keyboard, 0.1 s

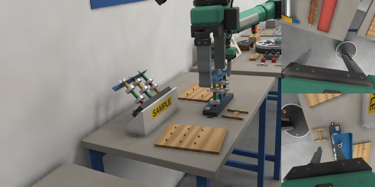R 346 408 1378, 0 100 0, -85 0 53, 44. L 122 158 556, 0 100 0, 43 0 90, 110. Base. Camera 611, -3 32 95, 99 10 0

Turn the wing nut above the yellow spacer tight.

R> a5 f5 s2
